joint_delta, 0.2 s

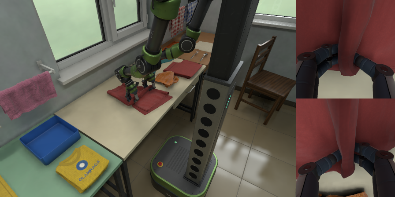R joints -19 8 60 10 -101 17, 408 -95 165, 10 0 -100, 100 0 10, 4, tips 0 -9 141, 12 12 145, -12 12 144. L joints -17 15 50 11 -103 16, 419 94 166, 1 0 -100, -100 0 -1, 5, tips 0 10 142, 12 -12 144, -12 -12 144. Torso joints 794. Base. Camera -260 833 979, 46 -63 -62, -82 -57 -3

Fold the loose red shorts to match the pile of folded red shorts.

R502505496501489499496t500510496i500490497m500491497 L500502493500503499495t500482491i500515494m500515494 B500500500
